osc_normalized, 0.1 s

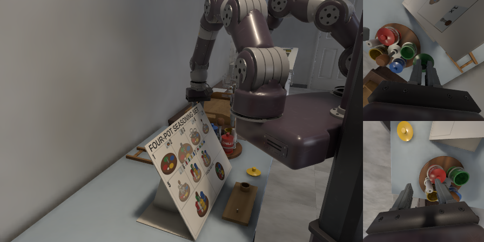R 417 -45 157, 0 0 -100, 43 90 0, 57. L 504 118 182, 0 1 -100, 20 98 1, 15. Base. Camera -434 629 582, 84 -39 -37, -42 -91 1

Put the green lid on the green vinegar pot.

[0.004, -0.137, 0.035, 0.004, -0.004, 0.000, -0.80, -0.002, -0.097, -0.060, 0.002, 0.003, -0.004, 0.77, 0.000, 0.000, 0.000]
